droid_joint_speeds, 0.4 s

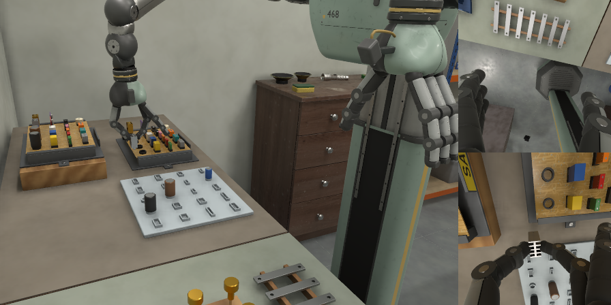R joints 96 48 -115 88 -71 7 -41, 542 -338 99, -5 1 -100, -99 15 5, 9, tips 0 -14 144, 23 88 140, 0 13 146, -23 86 142. L joints 141 59 -134 132 -76 19 -115, 399 312 273, 0 1 -100, 0 -100 -1, 126, tips 0 76 145, 23 -74 147, 0 -74 147, -23 -74 147. Torso joints 792. Base. Camera 860 598 433, -52 -77 -37, -84 55 3

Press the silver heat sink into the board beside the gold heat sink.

[0.13, 0.43, -0.13, 0.02, -0.02, 0.01, -0.42, 1.00, 0.000, 0.000, 0.000, 0.000, 0.000, 0.000, 0.000, 0.000, 0.000, 0.000, -0.006, 0.003, 0.00, 0.00, 0.00, 0.00, 0.00, 0.00, 0.00, 0.00, 0.000, 0.000, 0.000, 0.000, 0.000, 0.000, 0.000, 0.000, 0.000, 0.000, 0.000, 0.000, 0.000, 0.000, 0.000, 0.000]
